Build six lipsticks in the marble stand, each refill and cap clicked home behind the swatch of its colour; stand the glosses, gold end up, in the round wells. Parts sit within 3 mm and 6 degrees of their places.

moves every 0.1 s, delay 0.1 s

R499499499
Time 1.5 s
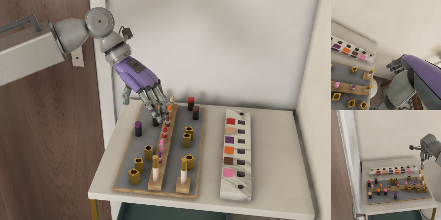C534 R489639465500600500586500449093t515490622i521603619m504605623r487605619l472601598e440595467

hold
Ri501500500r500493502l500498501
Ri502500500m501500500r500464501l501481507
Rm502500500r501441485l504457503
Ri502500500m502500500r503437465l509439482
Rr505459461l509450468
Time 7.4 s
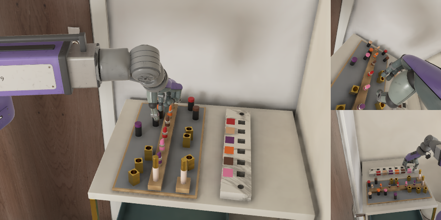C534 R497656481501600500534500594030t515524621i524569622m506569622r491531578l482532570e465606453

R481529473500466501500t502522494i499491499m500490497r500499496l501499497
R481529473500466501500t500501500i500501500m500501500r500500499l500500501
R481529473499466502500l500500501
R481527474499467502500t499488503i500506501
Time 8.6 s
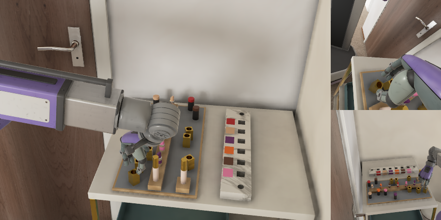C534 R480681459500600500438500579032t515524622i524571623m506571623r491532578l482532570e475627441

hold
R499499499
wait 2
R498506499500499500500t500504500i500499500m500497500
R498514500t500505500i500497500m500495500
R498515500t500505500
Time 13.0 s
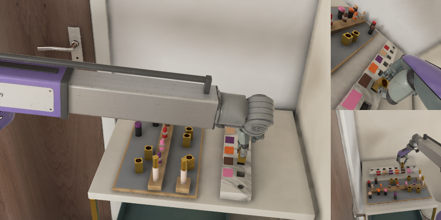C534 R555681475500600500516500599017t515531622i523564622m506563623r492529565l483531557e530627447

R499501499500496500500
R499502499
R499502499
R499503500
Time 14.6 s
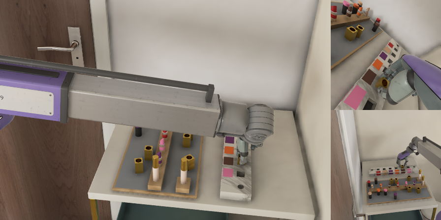C534 R555687475500600500513500599017t515531622i524564622m505563623r492529565l483531557e531633447

hold
R499499499t500511496i499496499m500494497
R499498499t500504499i500499500m500498499r500500499
Rt500499500i500501500m500501500r500500501
Rr499500500
R499498500t500499500i500501500r500500499
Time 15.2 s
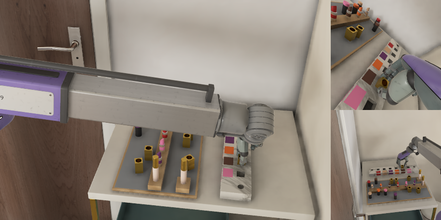C534 R555687475500600500513500599020t515530622i524565623m506565623r492528565l483531557e531633447

R498496500t500499500i500501500m500501500r500500499
R497488500500501499500t500497500i500503500m500503500
R494481499500504499500t500494500i500506500m500506500r500500503l500500503
R483479499500512500500r499501505l499500505
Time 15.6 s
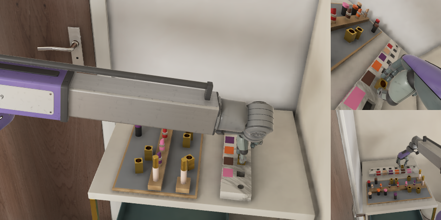C534 R555685475500600500514500599024t515528622i524567623m506567623r492528565l483531557e530631447

R471482499500519500500t500497500i500503500r499501505l499501510
R462488499500524500500m501501500l500501506
R459493498500526500500r500501503
R458496498500527500500r500501503l500501502
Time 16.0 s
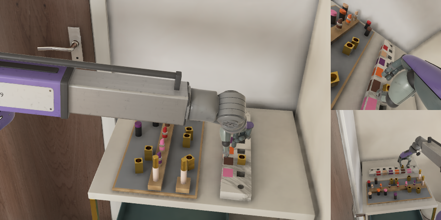C534 R543679474500600500542500591032t515524622i524572623m506571623r491530572l482531565e513625448

R458499499500527500500r500501503l500501502
R459501499500526500500r500501503l500501502
R462502499500524500500r500501503l500501502
R469504499500520500500r500501503
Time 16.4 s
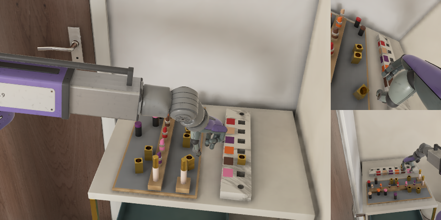C534 R526679474500600500573500569032t515524622i524572623m507571623r492531575l482532566e487625451

R477506500500515500500l500500504
R488505499500508500500
hold
hold
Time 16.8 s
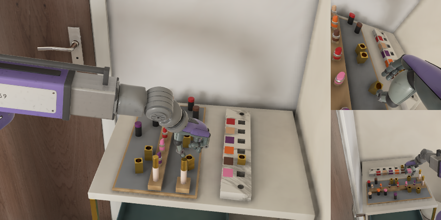C534 R518681474500600501584500554032t515524622i524572623m507571623r492532578l482533570e472626454

hold
hold
R498507499t500504500i500499500m500496500
R498514499500499500500t500506500i500497500m500495500
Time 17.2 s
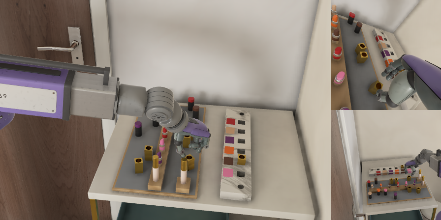C534 R519681474500600500584500554032t515524622i524572623m507571623r492532578l482532570e473626454

R499515499m500495500
R500511499t500505500m500495500
R499506500t500505500i500497500m500495500
Rt500505500m500495500
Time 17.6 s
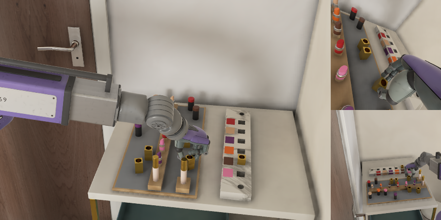C534 R518687474500600500583500555023t515529622i524569623m506565623r492532578l482532570e473631454

Rt500499500m500500499
Rt500499499i500497500m500500499
hold
Ri500497500
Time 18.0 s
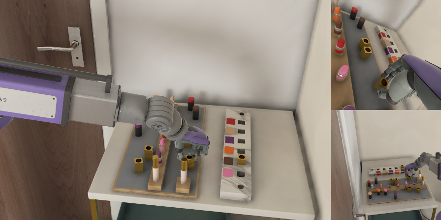C534 R518687474500600500583500555021t515529623i524566623m507565623r492532578l482532570e473632454

Rt500504499i500501500m500499500
Rt501510498i499498500m500496499r500499497l501500498
Rt502516496i499495499m499494498r500499496l502499496
Rt502515495i499493498m499492497
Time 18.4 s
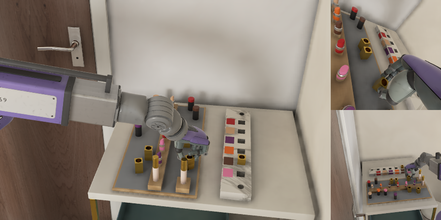C534 R518687474500600500583500555019t515531622i524566623m507564623r492531577l482532569e473632454

Rt501515495i499491498m499491497r500499496l502499496
R499494499r500499496l501499496
R499484499r500499496
R504475498500503499500r500499496l501499496
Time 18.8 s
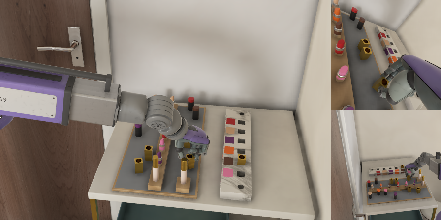C534 R518686474500600500583500555017t515532622i524565623m506564623r492530573l483531564e473631454

R512468495500508499500r500499496l501500496
R523473492500515500500
R535484488500521500500r500499496l500500497
R544493485500526500500r500499496l500500498
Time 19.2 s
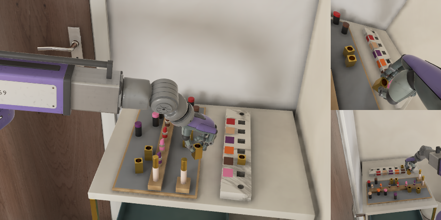C534 R525675472500600500591500542017t515532622i524565623m506564623r492529569l484531560e475622455

R547497484499527500500
R546500484499527499500r500500496l500501499
R544504485499526499500
R536510488500522499500
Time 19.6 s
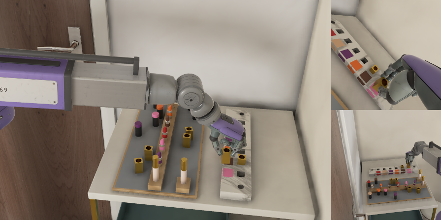C534 R544675465499600500600501505017t515532622i524565623m506564623r492528565l483531557e490621458

R524516492500516499500
R512515495499510499500
R503508497499505499500
hold
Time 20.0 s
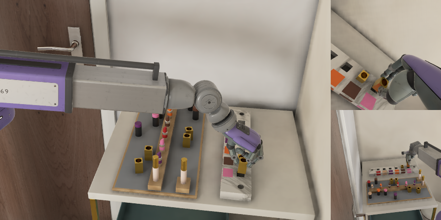C534 R554681462499600500599501484017t515532622i524565623m506564623r492529564l483531557e501626460

hold
R499498500
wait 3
R499498500
hold
hold
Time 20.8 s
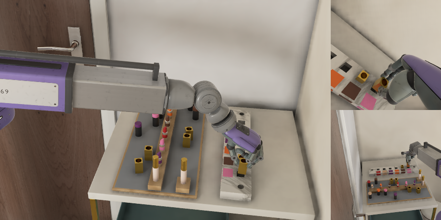C534 R554681462500600500599500484017t515532622i524565623m506564623r492529564l483531557e500627461

hold
R498499499500498500500
R497500499500494500500
R497501499500493500500
R498502499
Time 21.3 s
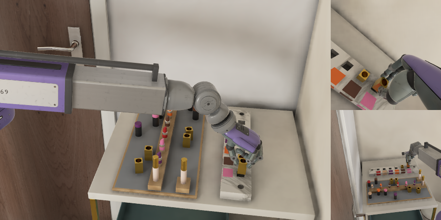C534 R553681462500600500599500487017t515532622i524565623m506564623r492529564l483531557e500627460

R499503499
R499504499
R499504499
R499504499t501514495m500491496
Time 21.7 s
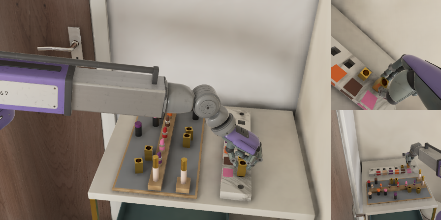C534 R553683462500600500600500491017t515532622i524565623m506564623r492529564l483531557e500628459

R499504499
R499504500
R499504500
R498504500
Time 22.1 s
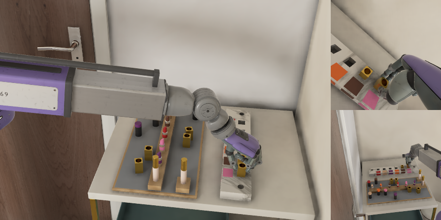C534 R553685462500600500600500491017t514532622i524565623m506563623r492529564l483531557e500630459

R498504499
R499503499
R499502499
hold
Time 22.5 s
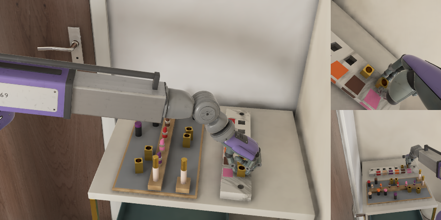C534 R553687462500600500600500491017t514532622i524565623m506563622r492529564l483531557e500632459

hold
R499499500
hold
Rt501511497i499494499m500494498
Rt500504499i500498499m500498499
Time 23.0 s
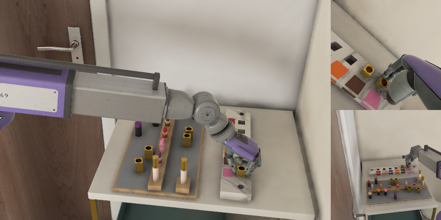C534 R553687462500600500600500491017t514532622i524565623m506563622r492529564l483531557e500632459

R499498499t500499500i500501500m500501500r500500499
Rr500500499
R499497500t500499500i500501500m500501500r499500500
Ri500501500m500501500r499500500
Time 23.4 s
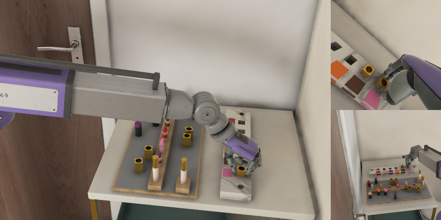C534 R553687462500600500600500491020t514530622i524566623m507565623r492529564l483531557e500632459

R498496500t500497500i500503500m500503500r500500499
R497487499500502500500t500494500i500505500m500505500r500500503l500499504
R494476500500505500500r500501507l500500504
R482467501500512500500t501497500i500502500m500503500r500501506l500500509
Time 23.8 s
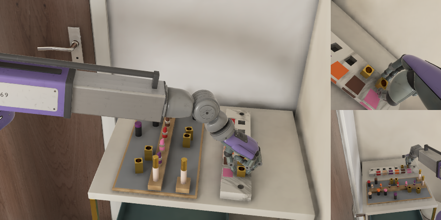C534 R553685462500600500599500490026t514527622i524569623m507568623r492528565l483531557e500630459

R468464503500519500500l500500505
R453467505500526500500r499502507l500501508
R443475506500530500500
R437484507500532500500r500501503l500502505
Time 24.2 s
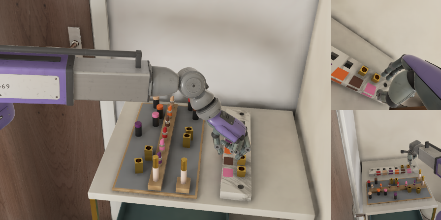C534 R541672463500600500594500465031t515524622i524571623m507571623r492530573l482531565e489619466

R436490507499533501500r500501502l500501502
R436495507499533501500l500501502
R435498507500533501500
R434499507500533501500
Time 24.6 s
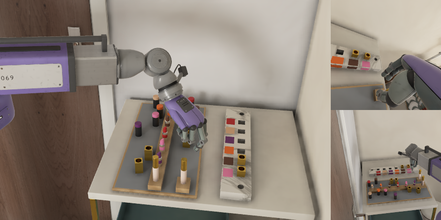C534 R515667467501600500568499427031t515524622i524571623m507571623r491531578l482532569e469615478

R437502506500533501500
R444514505500530502500
R454526505500527502500
R472532503500518502500
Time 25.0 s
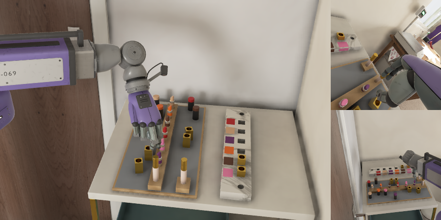C534 R490669469502600500529500404031t515524622i524571623m507571623r491532578l482532570e454616486

R488530501500509502500
R497519500500503502500
R499507500500501501500
hold
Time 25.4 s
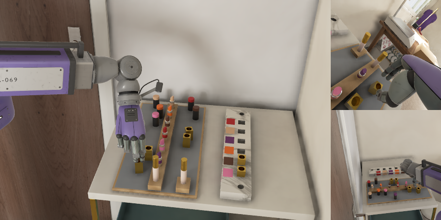C534 R483680470500600500512500401031t515524622i524571623m507571623r491532578l482532570e452626488

hold
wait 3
R500500498
hold
hold
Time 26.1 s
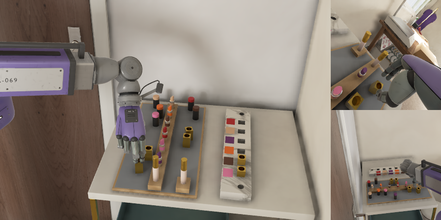C534 R483681470500600500512500401031t515524622i524571623m507571623r491532578l482532570e453626488

hold
R499507500t500504500i500497500m500497500
R499514499t500506500i500496500m500495500
R500515499i500496500
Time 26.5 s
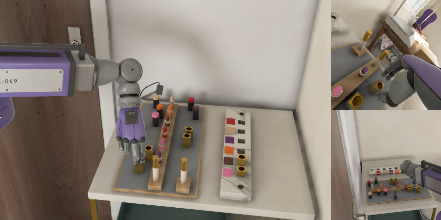C534 R482683470500600500512500401029t515526622i524569623m507569623r491532578l482532570e453627488

R500512499t500505500i500495500m500495500
Rt500505500i500496500m500495500
R499501499t500502500i500495500m500495500
Rt500502499i500499500m500499500
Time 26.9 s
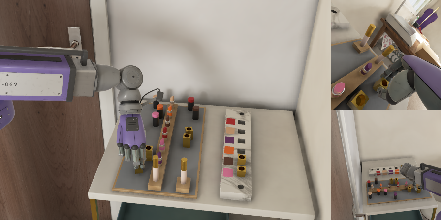C534 R483687470500600500512500401020t515530623i524565623m507564623r491532578l482532570e453631488

Rt501509497i499497500m499497499r500499498l501500500
R500500500t501515495i499495499m499495498r500499496l501499496
Rt502517494i499493498m499493497l502499496
Ri499492498r500499496l502499496
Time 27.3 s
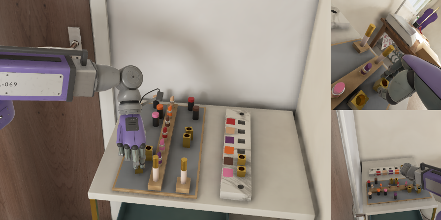C534 R483687470500600500512500401018t515531622i524564623m506564623r491531576l482532568e453631488

Rt501516494i499491498m500491496r500499496l502500496
R500500500t501516495r500499496l501499496
Rr500499496l501499496
Rr500499496l500499496
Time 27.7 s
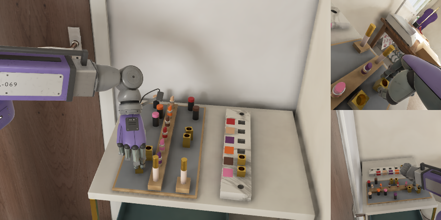C534 R483687470500600500512500401017t515531622i524564623m506563623r492530573l484531563e453631488

hold
Rm499492497r500499496l500500498
R500493499r500499496l500501498
R500482499500499500500
R504469502500496500500r500500496l500501498
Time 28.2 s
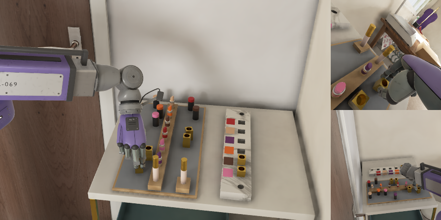C534 R483687471500600500512500401017t515531622i524564623m506563623r492529568l483530559e453631488

R510459507500491500500
R522456515500486500500
R535461524500482500500r500500497
R546472530500479500500
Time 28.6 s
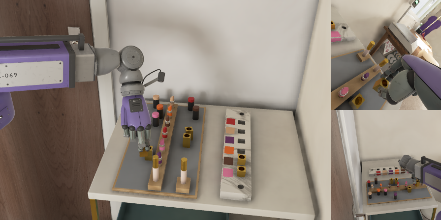C534 R488671474500600500523500403017t515531622i524564623m506563623r492529565l483531556e454618490

R551484533500477499500
R553493535501477499500
R554497536501476499500
R555499536501476499500
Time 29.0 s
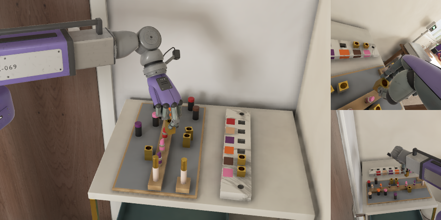C534 R508664487499600500552500414017t515531622i524564623m506563623r492528564l483531556e467612498

R554500536501477499500
R554502537501476499500
R554505536500476499500
R553509535501477499500
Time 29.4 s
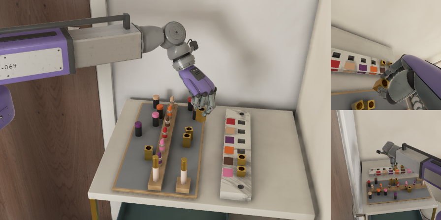C534 R531664502499600500577501436017t515531622i524564623m506563623r492528564l483531556e484612506

R553513535501477498500
R550518534501477498500
R545524530501479499500
R535527523501483499500
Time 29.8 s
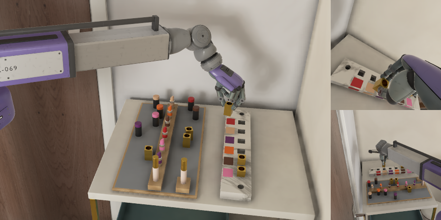C534 R553669517499600499594500465017t515531622i524564623m506563623r492528564l483531556e502617513

R524528515501487499500
R512522508501492499500
R504511502
hold
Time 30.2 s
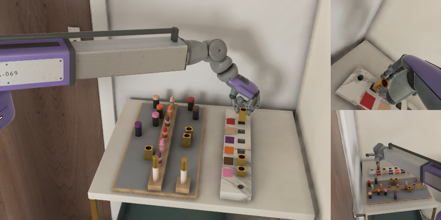C534 R564680524499600499599501483017t515531622i524564623m506563623r492528564l483531556e513627515

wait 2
R499499500
hold
R498498500
hold
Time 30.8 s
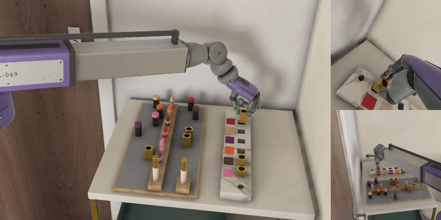C534 R564681524500600500599500484017t515531622i524564623m506563623r492528564l483531556e513627515

hold
hold
R499499499500499500500
R499501500
R498503500500498500500
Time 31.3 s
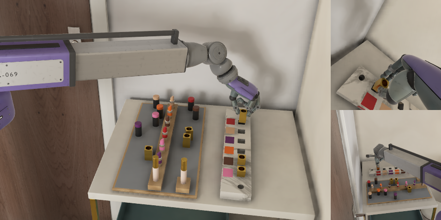C534 R564681524500600500599500484017t515531622i524564623m506563623r492528564l483531556e512627515

R498504500
R499504499
R499504500
R499504500
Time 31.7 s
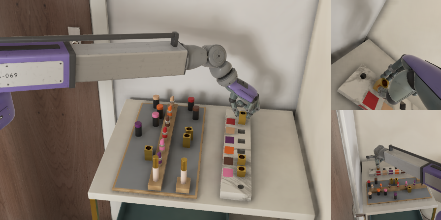C534 R563683524500600500599500486017t515531622i524564623m506563623r492528564l483531556e512629515

R499503500
R499503499
R499504499
R499504499
